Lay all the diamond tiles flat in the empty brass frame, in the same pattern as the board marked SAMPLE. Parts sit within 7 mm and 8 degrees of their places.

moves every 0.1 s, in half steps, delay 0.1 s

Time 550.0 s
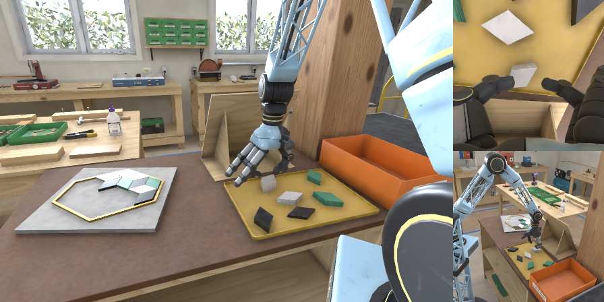C523 R534595428499600500408499461046t500464658i530622660m500533661r470624657e541435356

R613500542500488500500
R613502545500488500500
R610508545500488497500
R598514541501490498500
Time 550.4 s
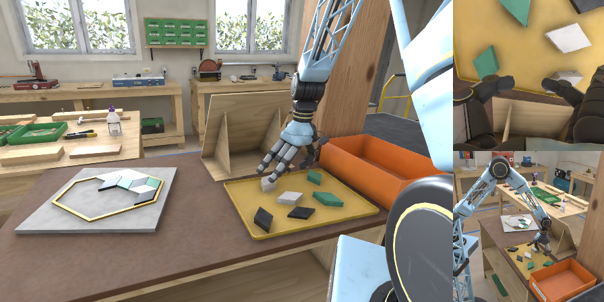C523 R556595436499600500412499453046t500464658i530622660m500533661r470624657e556438361

R584516538501492498500e540526526
R565514530501494498500e526522522
R542510520501494498500
R520504510
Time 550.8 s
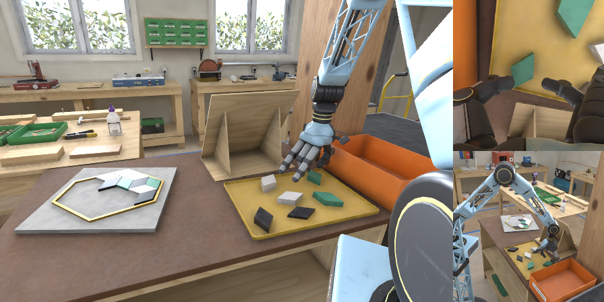C523 R576599444500600500415499447046t500464658i530622660m500533661r470624657e565444367

R506502502
hold
hold
hold
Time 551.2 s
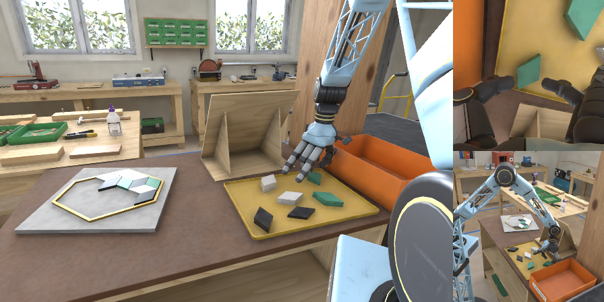C523 R578599445500600500416500446046t500464658i530622660m500533661r470624657e567445368

hold
hold
R498498499
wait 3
R500512500500496500500
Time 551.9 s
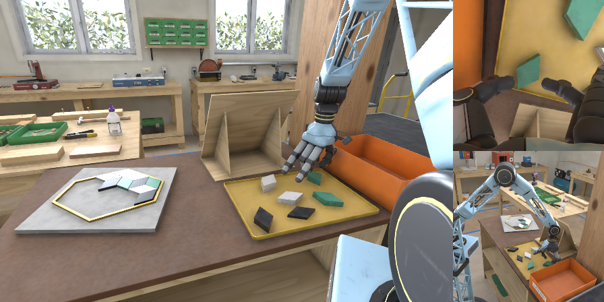C523 R577599445500600500416500446046t500464658i530622660m500533661r470624657e566445367

R500522500500492500500
R499526502500492500500
R500524500500494500500i500503497m500498499
R501516498t500504500m500494499
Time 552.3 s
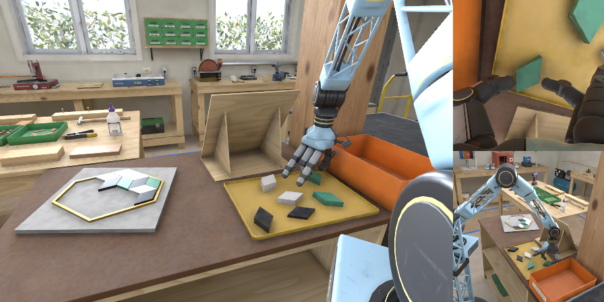C523 R577603445500600500418500442046t500464658i530622660m500533661r470624657e567447369

R500510500m500495500
R500504500m500495500
Rt500505500
Rt500502499i500503497m500498499r500498501
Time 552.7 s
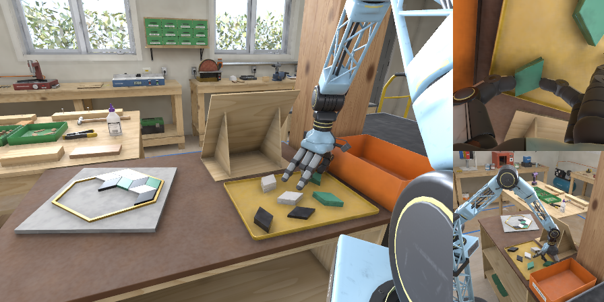C523 R577606445500600500419500441039t500467658i530621661m500529660r470624657e568448371

Rt500502499i500500499m500497499r500494505
Ri500499501r500493506
Ri500499501
Rr500493505
R500494500i500499500r500494505
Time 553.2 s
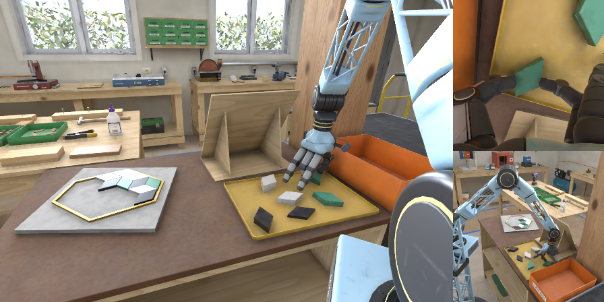C523 R577605445500600500419500441038t500467658i530618663m500529660r470618662e568448371

R500488500
R500478500t500503499r500496502
R498472499i500495504r500500499
R486468492i500494504r500501499
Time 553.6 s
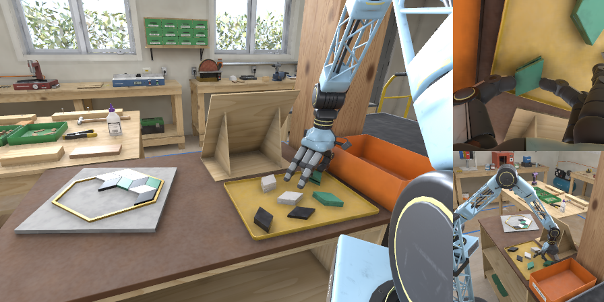C523 R577603445500600500419500441038t500467658i530616664m500529660r470612667e568447370

R471468486500498500500m500496499r500500501
R448476477500494500500
R428484470500492500500r500498501
R408492463500492500500r500504497
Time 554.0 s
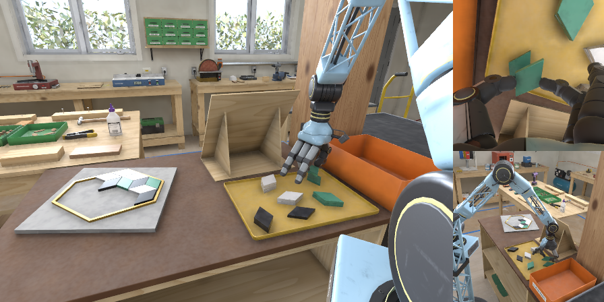C523 R571597442500600500420500440038t500467658i530610668m500529660r470613667e564442365

R392496459499492502500
R386498457497490500500
R387498458500490500500
R386500460500490500500
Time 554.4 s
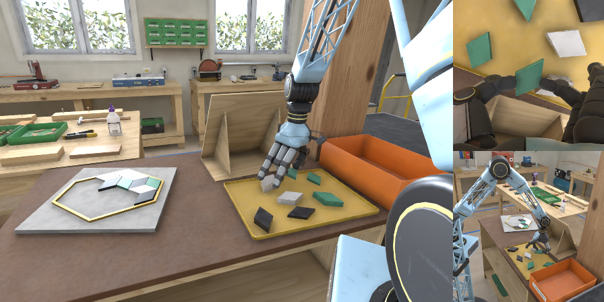C523 R549596434500600500424500435038t500467658i530610668m500529661r470615665e554438361

R387500462499490502500
R387498465499490502500
R385498464499490502500e438496487
R384500466500490500500e435498488
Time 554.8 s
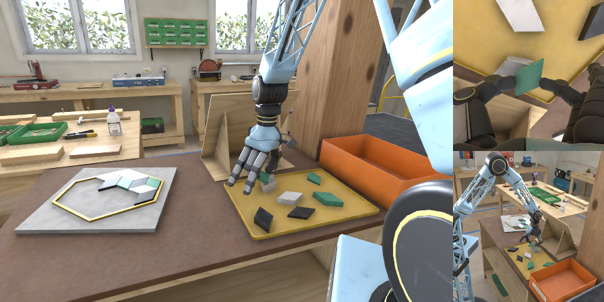C523 R524596426500600500429500429038t500467658i530610668m500529661r470616664e542435357

R382500469500490500500
R384500473499490502500
R384498473499490502500
R383498475500490500500
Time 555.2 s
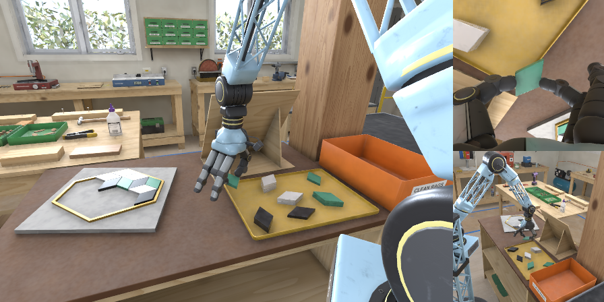C523 R498596420500600500435500424038t500467658i530610668m500529661r470616664e529436355

R382498476500492500500
R382500479500492500500
R382500482499490502500
R381500483500490503500
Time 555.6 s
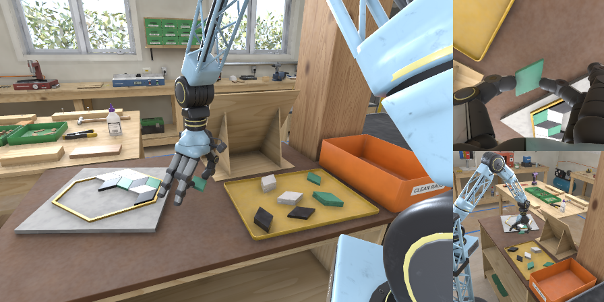C523 R473596415501600500440500420038t500467658i530610668m500529661r470616664e516438354

R381500483502490501500
R380502485500490500500
R383508487500490500500
R395512491502490501500
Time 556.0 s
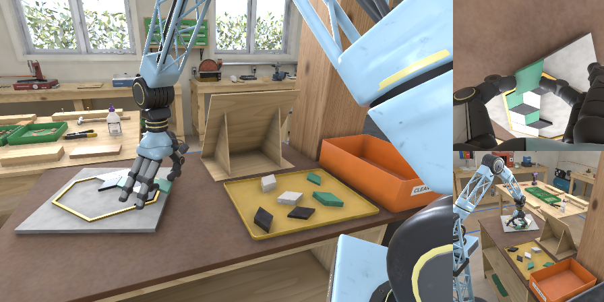C523 R446596411500600500446500416038t500467658i530610668m500529661r470616664e503444354

R409514493500492503500
R430512494
R452510498502496501500
R477506498
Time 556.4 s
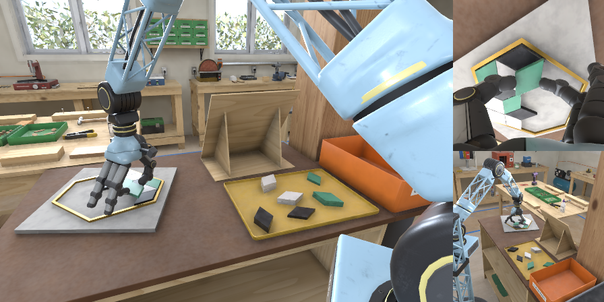C523 R426599410500600500451500413038t500467658i530610668m500529661r470616664e492452356

R494502498
hold
hold
hold
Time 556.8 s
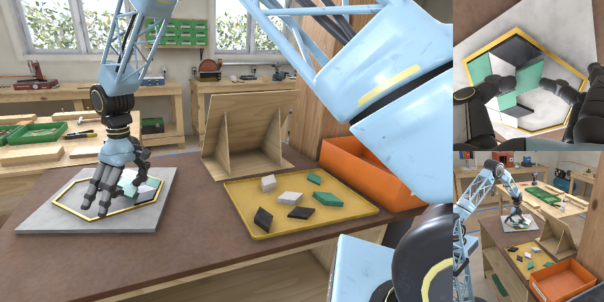C523 R423600410500600500452500412038t500467658i530610668m500529661r470616664e490453356

hold
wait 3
R500506500497500500500
R498512499496500502500
R500514500
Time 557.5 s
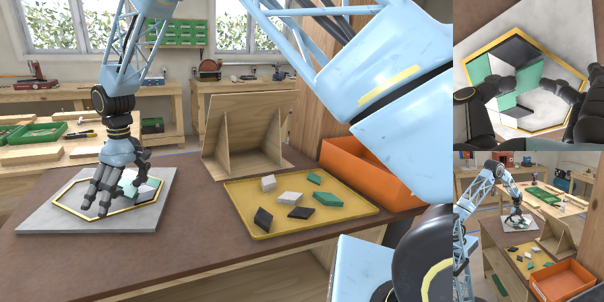C523 R423601410500600499452499412038t500467658i530610668m500529661r470616664e490454356

R500512500
R500510500
R500508500
R503504500
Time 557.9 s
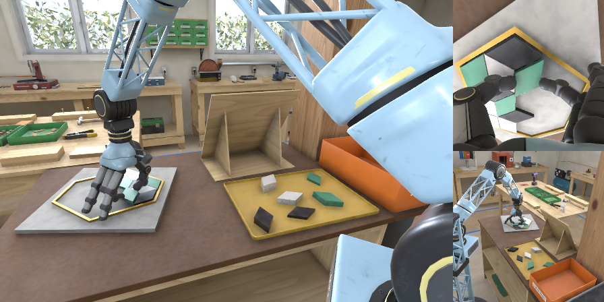C523 R423603410499600499452498412038t500467658i530610668m500529661r470616664e490455358

R504502501
hold
hold
hold
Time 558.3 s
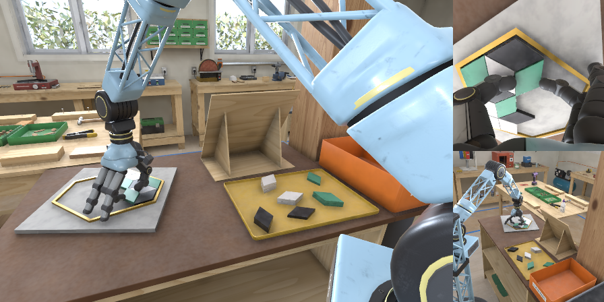C523 R424604410499600499452498412038t500467658i530610668m500529661r470616664e490456358

Rt500502499m500497498
R500502500t500501500m500499500
Rt500499500m500501500
R500498500
R501492498t500498500m500502500
R501486498t500496500i500506496m500505500r500504497e499494492
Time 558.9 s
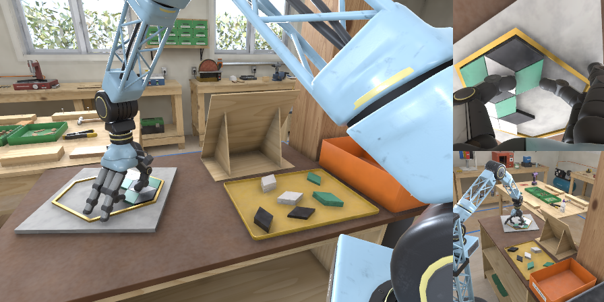C523 R424604410499600499452498412039t500467658i530610668m500529661r470616664e490456358

R500480500t500498500i500510493m500504500r500506495e501490488
R502476501i500511492
R516472502i500508493r500505495
R533474502500502500500i500505496r500504497
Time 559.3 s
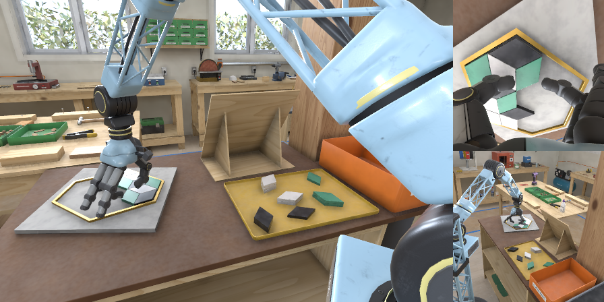C523 R424600410499600499452498412045t500464658i530619662m500533661r470621661e491453356

R555480503500506500500i500503497r500503497
R577486506498508499500i500502498r500504496
R599492510498510499500r500502498
R613496510500510500500
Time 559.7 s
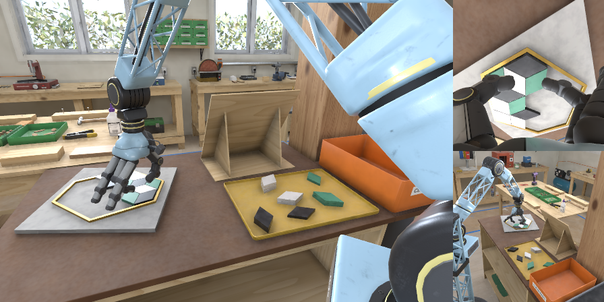C523 R435596411499600499449498414046t500464658i530623658m500534661r470624658e498447355

R618498511501510498500
R618500514500512497500
R619502517498512499500
R619500519500510500500
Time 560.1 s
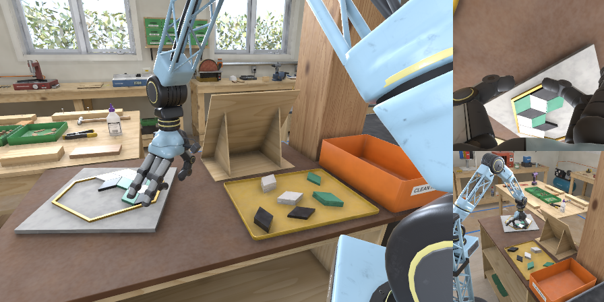C523 R461595413499600499442499418046t500464658i530624657m500534661r470625657e511440354

R621498521501510498500
R617498523500512497500
R617500523498512499500
R617502525500510500500
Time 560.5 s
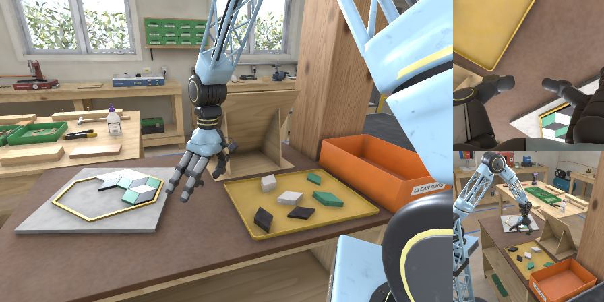C523 R487595417499600499436499423046t500464658i530624657m500534661r470625657e524436355

R618500528501510498500e548494505
R615500529501512498500e544496507
R614500530500512500500e547498510
R617500533498510499500e551502512
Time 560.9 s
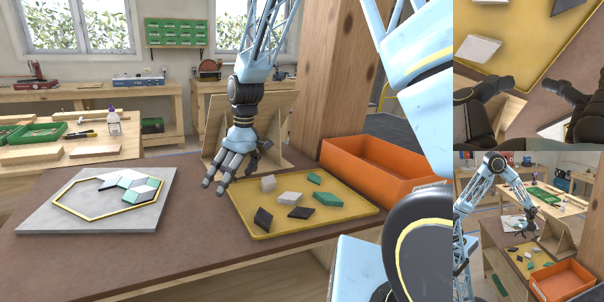C523 R512595423499600500430499429046t500464658i530624657m500534661r470625657e536435356

R616500534500512497500e552506513
R615500536501512498500e552508513
R613500538501510498500
R614500540501510498500
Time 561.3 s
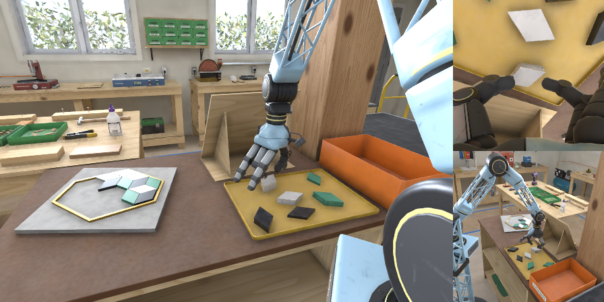C523 R537595430499600499424499435046t500464658i530624657m500534661r470625657e548436359

R611506541501512498500
R610512542501512498500
R598518541501510498500
R586522535500508500500
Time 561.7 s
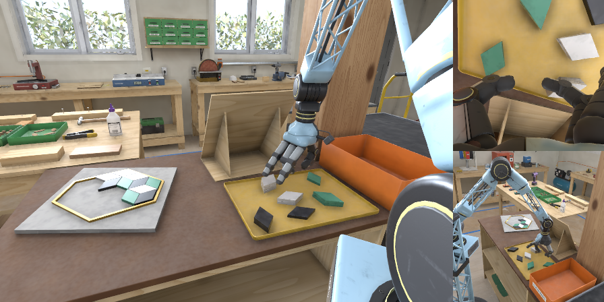C523 R562597439500600500419500442046t500464658i530624657m500534661r470625657e559440363

R564520527501506498500
R543516519503504500500
R520510510
hold
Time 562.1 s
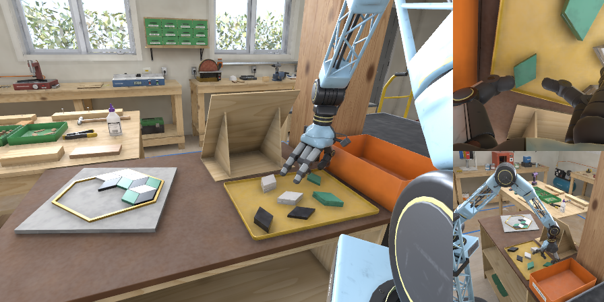C523 R577601445500600500416500446046t500464658i530624657m500534661r470625657e567446368

hold
hold
hold
R500498500498492499500
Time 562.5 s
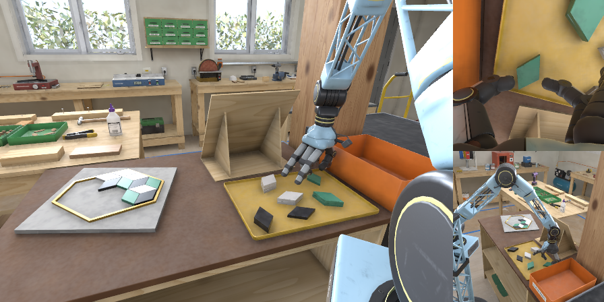C523 R578602445500600500416500446046t500464658i530624657m500534661r470625657e568446369

R497500500498484499500
R499510502500488500500
R500522500500494500500
R500526500
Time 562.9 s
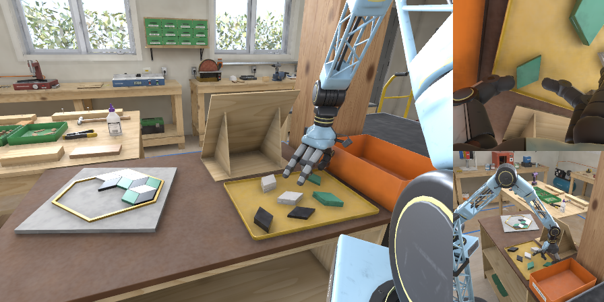C523 R577602445500600500420500440046t500464658i530624657m500534661r470625657e568447369

R500524500m500498500
R501516498t500503500m500494500
R501508498
R500504500m500495500
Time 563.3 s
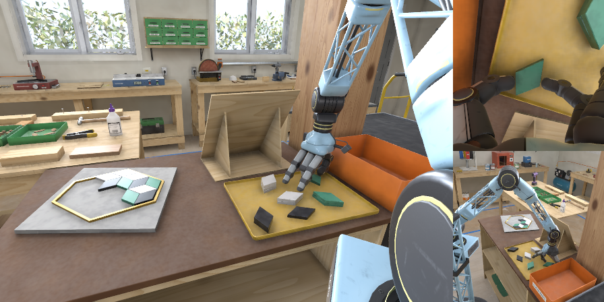C523 R578607445500600499421500439043t500465658i530624657m500532661r470625657e569449372

Rt500505500
Rt500502500i500500501m500497499r500499501
Rt500502499i500497503m500496498r500494505
Ri500494505r500493506
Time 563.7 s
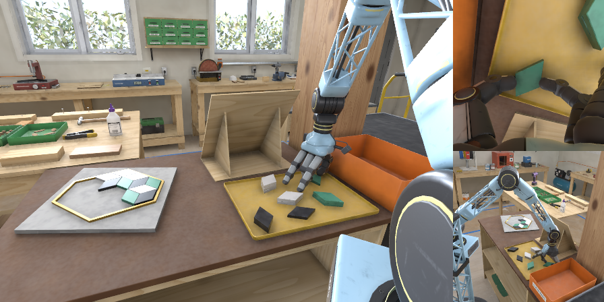C523 R578608445500600500421500439038t500467659i530625657m500529661r470624657e569450372

Ri500493506r500492506
Ri500492506r500492506
R500492500i500493505r500493505
R500484500i500494505
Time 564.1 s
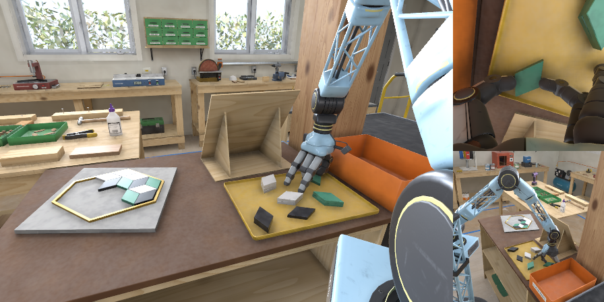C523 R578608445500600500421500439038t500467658i530616664m500528660r470615665e569450372

R498472499
R497464498
R487460491i500501499r500499501
R473464483500498500500i500503498
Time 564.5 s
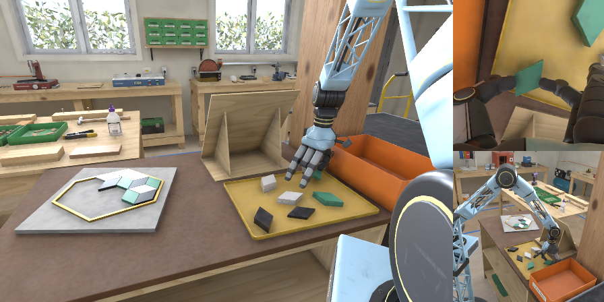C523 R577601445500600500421500439038t500467658i530612667m500528660r470611667e568447369

R450470474500496500500
R431480462500494500500i500500499
R412490454500494500500i500501499
R399496449500494500500
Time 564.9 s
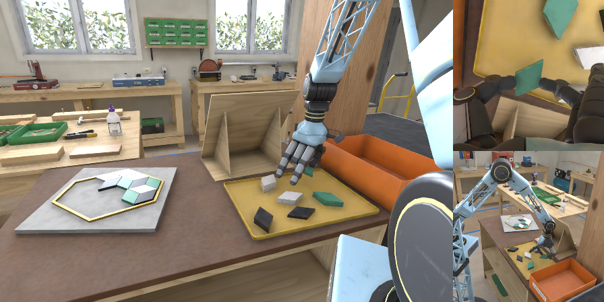C523 R565596438500600500423500436038t500467658i530614666m500528660r470611668e563440363

R391500449497494500500i500497502e441480479
R389500452497492500500i500497502m500497499
R388500456500492500500
R389498459500492500500i500498501
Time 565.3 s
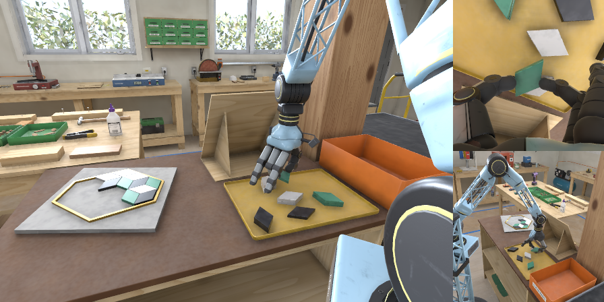C523 R541596428500600500426500432038t500467658i530613667m500528660r470611668e551436358

R386498460499492502500
R385500464499494502500
R385500468499494502500
R382498472499492502500
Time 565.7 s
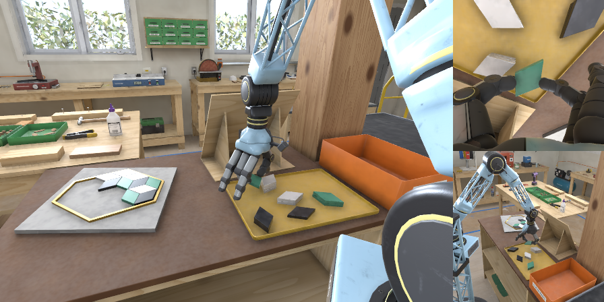C523 R516596420500600500430500429038t500467658i530611668m500528660r470611668e539434355

R383498477500492500500
R382500479500492500500
R381500483499492502500
R381500488499492502500
